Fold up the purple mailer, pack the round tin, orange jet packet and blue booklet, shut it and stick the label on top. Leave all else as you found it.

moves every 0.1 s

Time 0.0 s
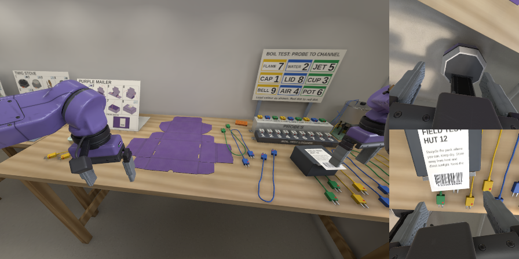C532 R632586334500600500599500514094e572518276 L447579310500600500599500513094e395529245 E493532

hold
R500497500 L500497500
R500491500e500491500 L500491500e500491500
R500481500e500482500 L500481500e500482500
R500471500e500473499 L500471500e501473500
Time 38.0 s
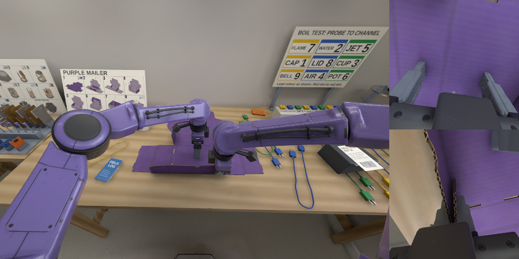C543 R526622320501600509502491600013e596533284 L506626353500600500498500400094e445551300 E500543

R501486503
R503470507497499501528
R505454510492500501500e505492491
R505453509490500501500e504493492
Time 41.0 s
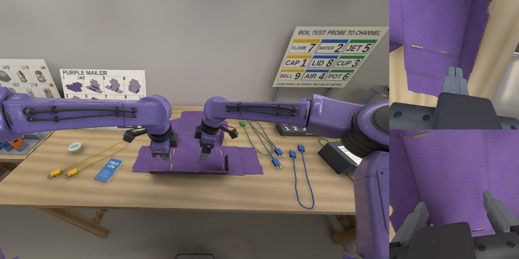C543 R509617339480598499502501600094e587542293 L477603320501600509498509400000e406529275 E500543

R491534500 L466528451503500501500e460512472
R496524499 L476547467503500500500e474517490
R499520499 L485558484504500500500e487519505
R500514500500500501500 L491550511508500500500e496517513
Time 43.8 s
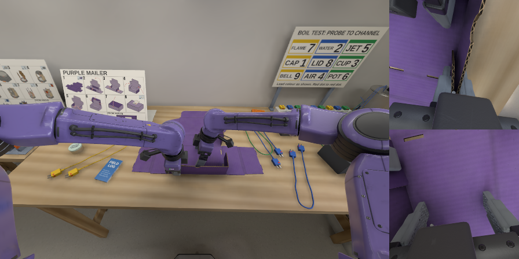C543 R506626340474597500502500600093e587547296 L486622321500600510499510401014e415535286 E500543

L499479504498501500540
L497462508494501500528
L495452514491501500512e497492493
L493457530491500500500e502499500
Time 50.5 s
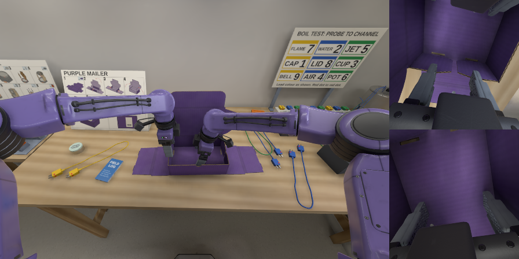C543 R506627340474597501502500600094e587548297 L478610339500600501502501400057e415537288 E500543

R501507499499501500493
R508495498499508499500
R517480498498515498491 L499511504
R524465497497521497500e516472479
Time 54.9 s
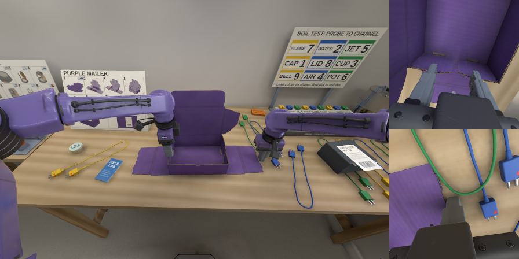C543 R576628340503600500600497493000e607532275 L478610340500600502503502400056e415537288 E500543

R492501503
R495500503499500501500
R495497502499500503500
R496493503499500505500
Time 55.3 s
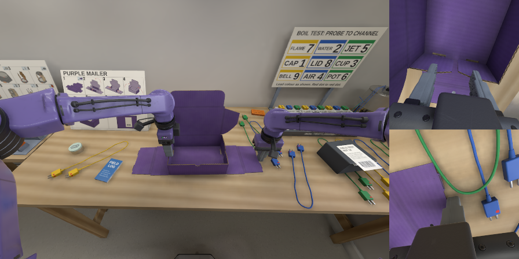C543 R575627340503600500600497494000e606532275 L478610340500600502503502400056e414537288 E500543

R495487503500500507500
R494483503500500512500e519508487
R491479503500499517500e525513484
R488478503500498522500
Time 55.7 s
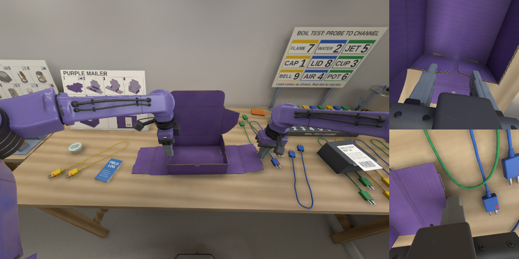C543 R574622340491600499599508494000e610534272 L478610340500600502503502400056e414537288 E500543

R484478503500497525500
R481480503500497526500
R478484503501497527500
R477491504501498527500
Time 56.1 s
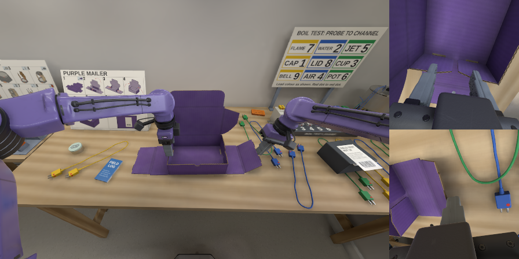C543 R569616340466594499594534498000e618539268 L478610340500600501503501400056e414537288 E500543

R477497505502498526514
R478499508504499523500
R480496508506501520533
R478489509509504514500
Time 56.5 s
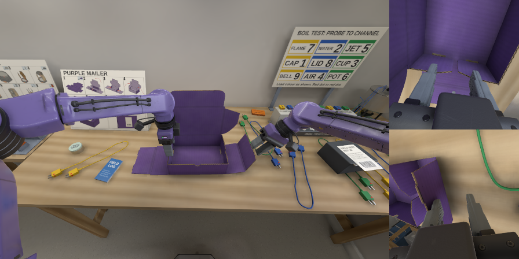C543 R563614341445583502583555500042e623547266 L478610340500600501503501400056e414537288 E500543

R473483508512507509525
R465481507513509504500e505497488
R457482504513509501508e500490492
R451487502512509499500e492482499
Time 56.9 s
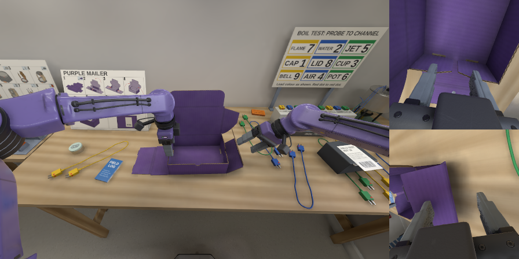C543 R553609342441579518580559501074e625547262 L478610340500600501502501400056e415537288 E500543

R448492501512508497500e484474505
R449498501511507493500
R453503500511507488492
R460510500511506484500
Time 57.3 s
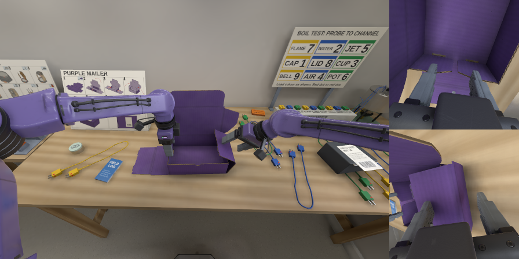C543 R538607342449580532585553501074e619537265 L478610340500600501502501400056e415537288 E500543

R469516500511505480475
R482521500510504477500
R494524501510503475470
R501526501510503475500
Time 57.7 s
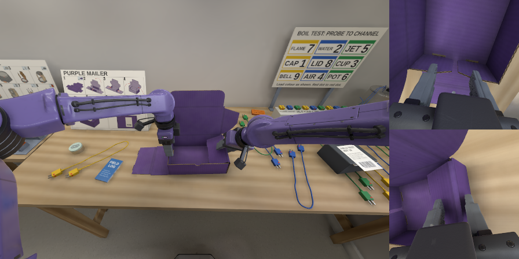C543 R532612342469585543594533502036e596518267 L478610340500600501502501400056e415537288 E500543

R503528501509503475494
R502528502509502474496
R502527502508501475500
R502521502506501481500e407504487
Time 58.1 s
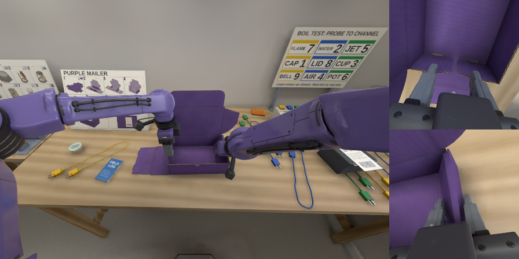C543 R532620341492585552600508502033e559509264 L479610340501600501503501400056e415537288 E500543

R502513502e453506494
Re494503503
Re521500511
R501503502500500499500e538501516
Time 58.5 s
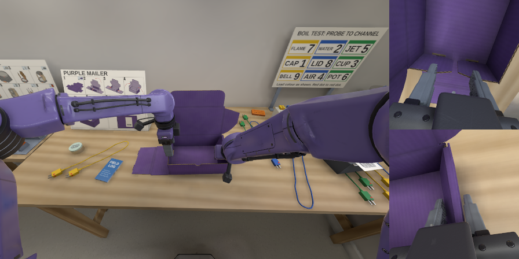C543 R532622341498584554600502502033e549510263 L478610340500600501502501400056e415537288 E500543

Re549503520
Re557508523
Re561513524
R501501503500500499500e560518524
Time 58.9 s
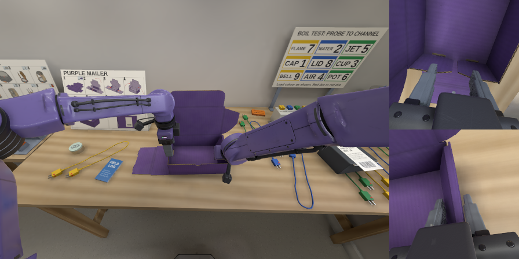C543 R532622341498584554600501502033e565511269 L478610340500600501502501400056e415537288 E500543

R502502503501500494500e541517521
R503503503502500489503
R504503503502500489500
R505504503501500493489
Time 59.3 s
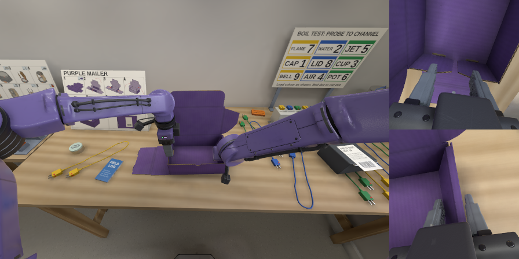C543 R533622341505583556600493502036e574515274 L478610340500600501502501400056e415537288 E500543

R507504503500500499500
R509505503499500502490
R509505502499501502490
R507506502499501501490
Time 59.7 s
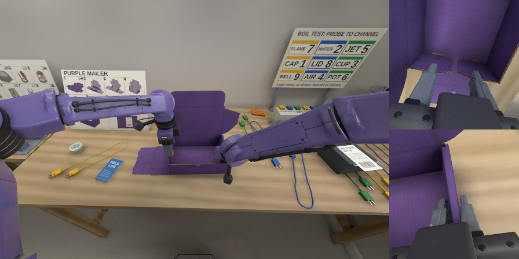C543 R534622341501583556600497503020e577515274 L478610340501600501502501400056e415537288 E500543

R506506502499501499490
hold
R504509502
R504513502e494505507
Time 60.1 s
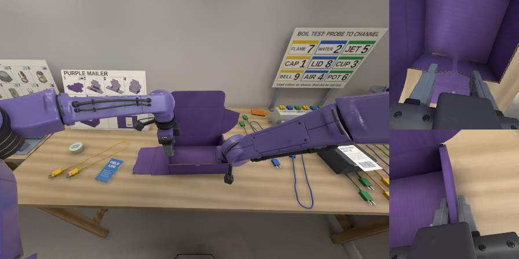C543 R534622342500583556600498503016e578516274 L478610340501600501502501400056e415537288 E500543

R504516502499501497494e493506509
R504520502
hold
hold
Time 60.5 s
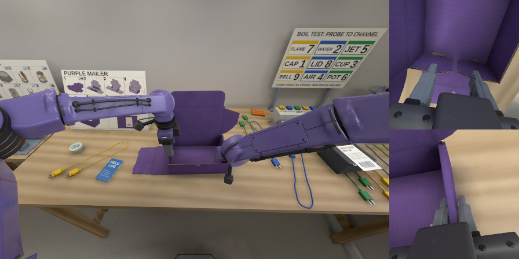C543 R534623342500583556600498503016e578516275 L478610340501600501503501400056e415537289 E500543

R504517503500501497500
hold
hold
R504509505500500495510
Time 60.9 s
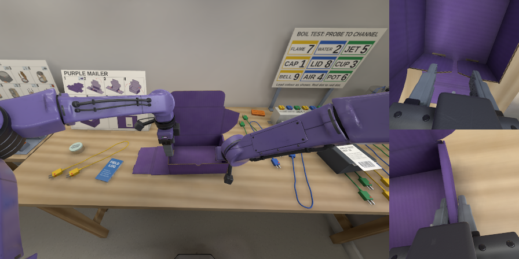C543 R534623342500583555600498503016e578517276 L478610340501600501503501400056e415537289 E500543

R504503506500500494492
R503500507501500496490
R501499508502500500474
R501499507
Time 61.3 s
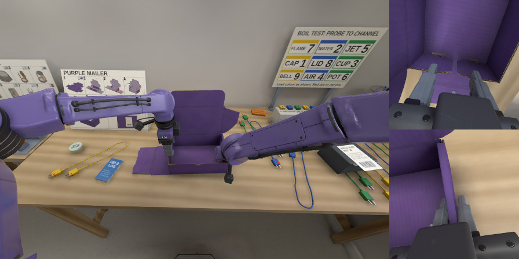C543 R535623342502584554600496503015e577516275 L478610340500600501503501400056e415537288 E500543

R501500505502500501495
R501504504502500499500
R502508504502501497500
R501511504
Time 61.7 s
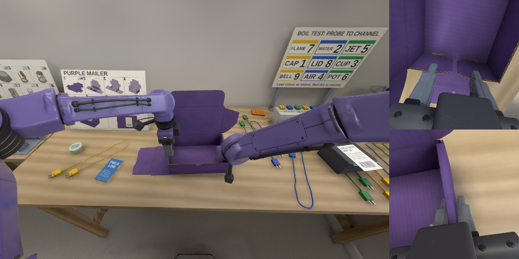C543 R535623342501584554600496503015e578516275 L478610340500600501503501400056e415537288 E500543

R501514504502501498500
R501514504
hold
hold
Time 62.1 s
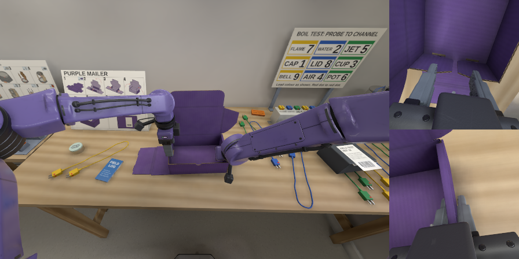C543 R534624342501584555600497503015e577517276 L478610340500600501503501400056e415537289 E500543

hold
hold
hold
R502510504501501498490 L494499501498496500497
